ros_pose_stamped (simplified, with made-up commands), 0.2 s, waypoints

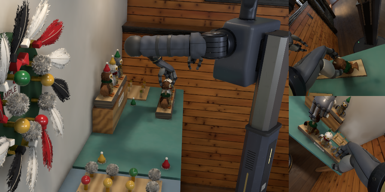R 440 -219 207, 0 0 -100, 71 71 0, 14, tips 14 26 125, 15 68 125, 6 43 74, -10 41 66, -21 39 59. L 430 46 167, -2 1 -100, 62 79 0, 39, tips 15 -19 125, 24 -73 126, 6 -73 125, -10 -43 56, -22 -42 51. Base. Camera -634 1416 775, 62 -69 -37, -73 -68 5
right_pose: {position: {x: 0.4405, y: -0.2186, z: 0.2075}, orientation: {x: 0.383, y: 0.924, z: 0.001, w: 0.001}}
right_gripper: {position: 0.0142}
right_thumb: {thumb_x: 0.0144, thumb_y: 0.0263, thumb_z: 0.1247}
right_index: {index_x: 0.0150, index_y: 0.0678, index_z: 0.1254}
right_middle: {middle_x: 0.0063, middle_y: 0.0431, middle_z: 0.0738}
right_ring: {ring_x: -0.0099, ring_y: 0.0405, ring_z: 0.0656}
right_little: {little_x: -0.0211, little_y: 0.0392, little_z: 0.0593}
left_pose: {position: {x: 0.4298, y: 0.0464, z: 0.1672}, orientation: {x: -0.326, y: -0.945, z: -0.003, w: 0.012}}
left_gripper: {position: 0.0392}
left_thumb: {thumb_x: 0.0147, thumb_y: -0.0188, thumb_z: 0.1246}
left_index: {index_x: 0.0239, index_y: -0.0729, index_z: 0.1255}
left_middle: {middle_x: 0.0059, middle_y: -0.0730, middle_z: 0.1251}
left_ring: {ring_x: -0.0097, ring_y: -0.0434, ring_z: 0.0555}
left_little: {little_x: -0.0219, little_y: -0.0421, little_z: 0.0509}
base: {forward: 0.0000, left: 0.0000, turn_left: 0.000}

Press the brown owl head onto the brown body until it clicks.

right_pose: {position: {x: 0.4405, y: -0.2187, z: 0.2074}, orientation: {x: 0.383, y: 0.924, z: 0.001, w: 0.001}}
right_gripper: {position: 0.0144}
right_thumb: {thumb_x: 0.0145, thumb_y: 0.0270, thumb_z: 0.1247}
right_index: {index_x: 0.0148, index_y: 0.0682, index_z: 0.1253}
right_middle: {middle_x: 0.0064, middle_y: 0.0431, middle_z: 0.0732}
right_ring: {ring_x: -0.0100, ring_y: 0.0405, ring_z: 0.0657}
right_little: {little_x: -0.0211, little_y: 0.0392, little_z: 0.0588}
left_pose: {position: {x: 0.4291, y: 0.0460, z: 0.1630}, orientation: {x: -0.326, y: -0.945, z: -0.004, w: 0.012}}
left_gripper: {position: 0.0253}
left_thumb: {thumb_x: 0.0157, thumb_y: -0.0371, thumb_z: 0.1211}
left_index: {index_x: 0.0223, index_y: -0.0630, index_z: 0.1235}
left_middle: {middle_x: 0.0058, middle_y: -0.0644, middle_z: 0.1226}
left_ring: {ring_x: -0.0098, ring_y: -0.0437, ring_z: 0.0554}
left_little: {little_x: -0.0216, little_y: -0.0421, little_z: 0.0509}
